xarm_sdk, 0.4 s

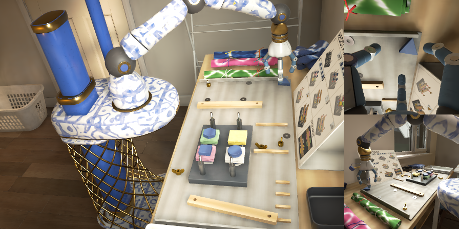R 613 243 64, 0 -1 -100, 88 -48 1, 88, tips 0 -51 147, 46 27 147, -44 26 147. Base. Camera 604 -1027 830, -29 76 -58, 96 23 -18
arm.set_servo_cartesian([613.2, 242.6, 64.0, 179.5, 0.7, 61.5])
arm.set_gripper_position(524)
arm.move_thumb(0.0, -51.5, 146.6)
arm.move_index(46.2, 26.5, 146.8)
arm.move_middle(-43.8, 25.7, 146.8)
base.move(0.0, 0.0, 0.0)

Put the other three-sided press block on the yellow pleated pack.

arm.set_servo_cartesian([615.3, 243.2, 61.2, 179.3, 0.2, 61.7])
arm.set_gripper_position(520)
arm.move_thumb(0.0, -51.4, 146.6)
arm.move_index(44.4, 26.1, 146.8)
arm.move_middle(-44.1, 25.8, 146.8)
base.move(-0.2, -0.1, 0.0)
